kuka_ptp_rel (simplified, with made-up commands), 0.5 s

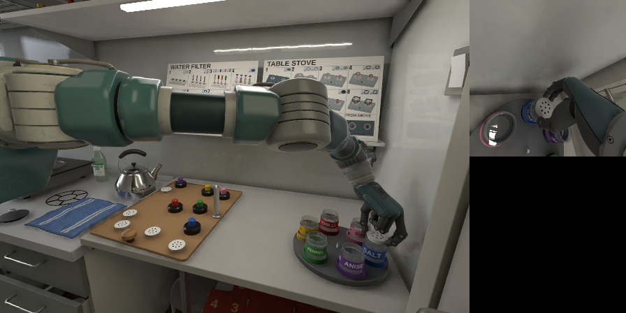R joints 87 70 -114 52 72 -81 114, 426 -696 957, 2 3 -100, -58 -81 -3, 42, tips 15 17 124, 24 74 125, 6 74 125, -10 41 58, -22 42 53. Torso joints 783. Base. Camera -174 -502 1303, 92 29 -27, 31 -95 0

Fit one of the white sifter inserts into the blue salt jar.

PTP_REL {A1 -0.27, A2 -0.73, A3 -0.32, A4 -0.28, A5 -0.81, A6 -0.51, A7 0.62}
GRIP(27.6)
SET_thumb({thumb_x 0.6, thumb_y -1.4, thumb_z 0.2})
SET_index({index_x 0.3, index_y 0.8, index_z 0.9})
SET_middle({middle_x 0.0, middle_y 1.0, middle_z 0.5})
